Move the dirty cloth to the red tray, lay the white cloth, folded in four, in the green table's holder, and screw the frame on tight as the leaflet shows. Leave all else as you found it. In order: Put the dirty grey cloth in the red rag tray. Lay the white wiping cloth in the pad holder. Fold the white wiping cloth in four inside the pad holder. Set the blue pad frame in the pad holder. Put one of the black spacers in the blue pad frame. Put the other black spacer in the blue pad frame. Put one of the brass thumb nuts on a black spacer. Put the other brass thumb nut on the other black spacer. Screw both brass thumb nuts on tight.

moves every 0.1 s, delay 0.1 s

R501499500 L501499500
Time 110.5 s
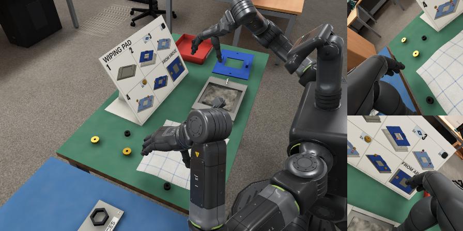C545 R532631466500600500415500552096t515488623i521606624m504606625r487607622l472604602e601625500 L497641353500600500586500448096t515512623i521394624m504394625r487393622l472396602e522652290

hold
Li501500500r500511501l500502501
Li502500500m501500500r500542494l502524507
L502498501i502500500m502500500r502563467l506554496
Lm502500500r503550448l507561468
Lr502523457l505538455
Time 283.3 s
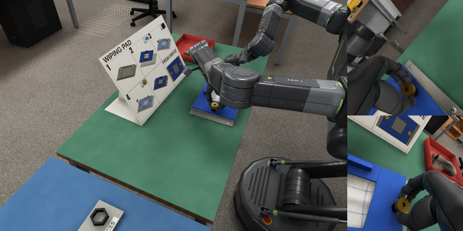C545 R563669482500600499431501572021t513528624i524564625m506564625r490543556l478542551e620598532 L542669435500600501431499572021t516472624i524435625m506437625r490457556l478458551e544605383

R500499499501542499500e473505473 L501499499499542501500
R500499499501529499500e480496478 L501499499499530501500
R500499499502514499500 L501499499499515501500
hold
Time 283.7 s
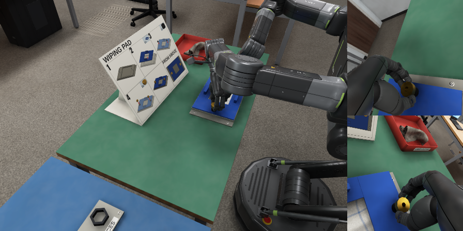C545 R563669481499600499476500597021t515528624i524565625m506564625r490543556l478542551e609598521 L542669435501600501477499597021t517472624i524435625m506437625r490457556l478458551e546599389

hold
R500499500500498500500t504513496i499493498m500494498 L501499499500497501500t499487496i499507498m500504499
R499499500500493500500t501505499i500497499m500498499 L501499499500493501500t499495499i499503500m500502500
R499499499500484500500t500499500i500501500m500501500 L501499499499484501500t500501500i500499500m500499500
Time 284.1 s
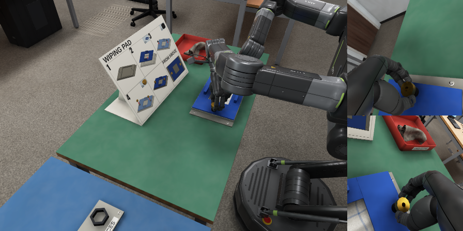C545 R563669481500600500475500597021t515528624i524565625m506563625r490543556l478542551e608598521 L542669435500600501475499597022t516472624i524435625m506436625r490457556l478458551e546599389

R500499499501475500500t500499500i500501500 L501499499499474501500t500501500i500499500
R500499500501462500500t500498500i500502500m500502500e520489519 L500499499500462500500t500501500i500498500m500498500e497508492
R500499500500452499500t500498500i500502500m500502500 L499499498500452500500t501502500i500498500m500497500
R500499499500448499500t500497500i500503500m500503500e537489530 L499499498500447501500t501502500i500497500m500497500e494507477
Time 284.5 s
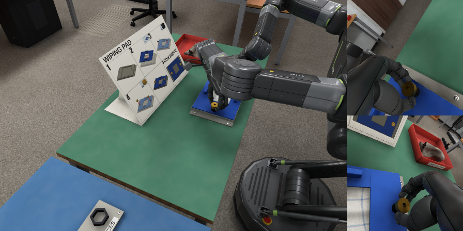C545 R563669482500600500436500577026t515526624i524567625m505566625r490543556l478542551e613595526 L542669436500600500436500577026t515475625i524432626m506435625r490457556l478458551e545601387

R501499499500447500500i500501500 L500499498500447501500t501502500
R501498500500447501500e540492525 L500499499500447500500i500499500e495503463
R501499500500448500500m500502500r500498504l501498502 L500499499501448500500m500498500r500501501l500500501
R501498501500455500500i500501500m501501500r500499503l500499502e524487510 L500498499501454500500i500501500e498499460
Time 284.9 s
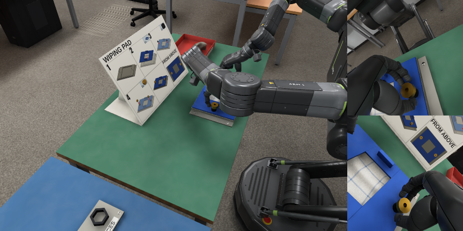C545 R563669481501600500400500509030t515523624i524569625m505568625r490543556l478542551e629591537 L542669435500600499400500509031t516477625i524430625m506432625r490457556l478458551e543604375

R501498500499462500500m501501500r500498507l500499504e513481503 L500499498501462500500t499499500r500502502l501502502
R500499500499466500500r500500504l500499503 L500499498500466500500r500503503l500501502
R499499501499472501500t500501500r500500504l501498505e494470488 L500499499500471500500r500502503
R499498501500477501500r500500502e494481491 L500499499501477500500l500500502
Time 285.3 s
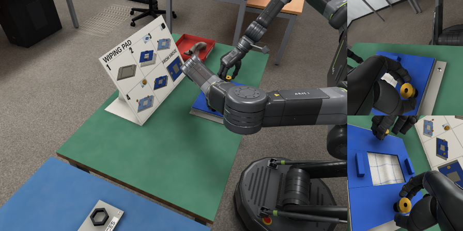C545 R563670481501600500411501455032t515523624i524570625m506570625r490541562l478540555e635583539 L542669435500600499411500455031t516477625i524431625m506431625r490460559l478459553e543603359

R498497501500480501500r500500502l501499503e501509503 L501499499501479500500r500500502
R500498499500480500500 L501498500501480500500i500499500r500500502
R502500500500479500500r500499501l500500501 L502499500500480500500r500500502l500500502
R502501500500474500500r500499501 L501500499500475500500r500500502e504492482
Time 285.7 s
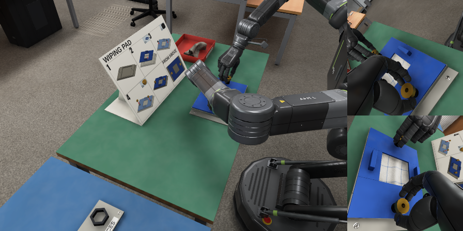C545 R563669481500600501429500430031t515524624i524570625m506570625r490541565l479539559e635583539 L542669435500600500429500429031t516476625i524431625m506431625r490460561l478459555e544602350

R501499500500467500500 L500499499500468501500r500500502
R501498499499463500500r500500501 L501499499500464500500r500500502l501500502
R501499498499467500500 L501499499501468500500r500500502e505480488
R500499499500473500500 L501498500501474500500r500500502
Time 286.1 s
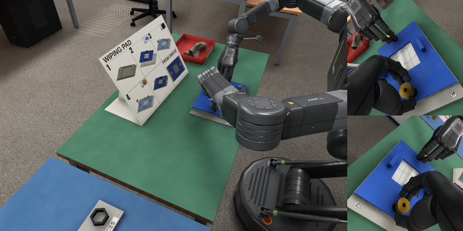C545 R563669481500600500469500405031t515524624i524570625m506570625r490540566l479539559e634597540 L542669435500600500469500405031t516476625i524430625m506431625r490460564l478460557e546597342

R500499500500477500500 L501498500500477500500t499500500r500500502l500500501e503471505
R501499500500478500500 L501499500500478500500l500501501
R501500500500478500500 L501499499500478500500e503474509
R500499500501478501500 L502499499500478500500e501492502
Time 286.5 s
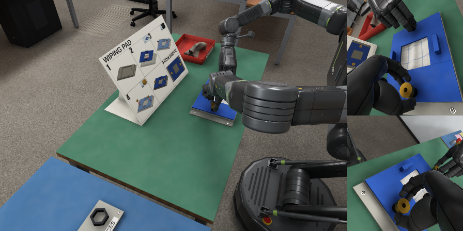C545 R563669481500600499503499400031t515524624i524570625m506570625r490541566l479539559e627602537 L542669435500600500503500400031t515476625i524430625m506431625r490460566l478460558e548585343

R501499499501478500500e490502492 L502499500500478500500l501501501e499509495
R501500499500478500500e482501487 L501500500500477500500
R500499499500478500500 L499498500500477500500
R500498500501473500500 L500498500500473500500
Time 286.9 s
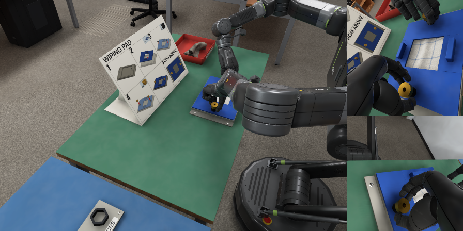C545 R563669481499600499536500407031t515524624i524570625m506570625r490541566l479539559e620603533 L542669435500600500535500406031t515476625i524430625m506430625r490460566l479461559e548586342

R501500500501464500500 L501499500500463500500
R500499500501455500500e471499471 L501498501500454500500
R501499500501450499500 L501499501500449500500e490510537
R501498500501448500500 L501499500500448501500
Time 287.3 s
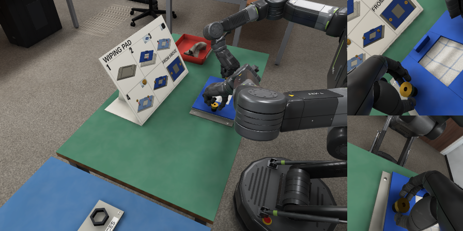C545 R563669481499600500581500441031t515524624i524570625m506570625r490541566l479539559e610604523 L542669435501600500580499441031t515476625i524430625m506430625r490460566l479461560e546593345

R501499500501448500500e480495473 L501499500499447501500e493508550
R501499500501449500500 L502499501499449500500
R501499500501457500500e489492484 L502499501499457500500e499509541
R501499500501469500500 L502500500499469500500
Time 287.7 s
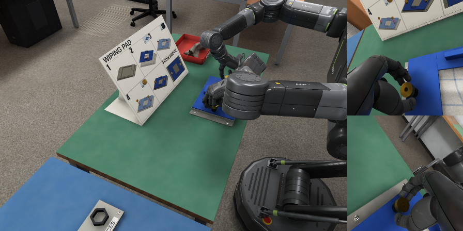C545 R563669481500600500599500512031t515524624i524570625m506570625r490541566l479539559e602601513 L542669435500600501599500511031t515476625i524430625m506430625r490460566l479461560e543597365

R501499500500484500500 L501500500499484500500
R501499500500495500500
L501499499500499500500
hold
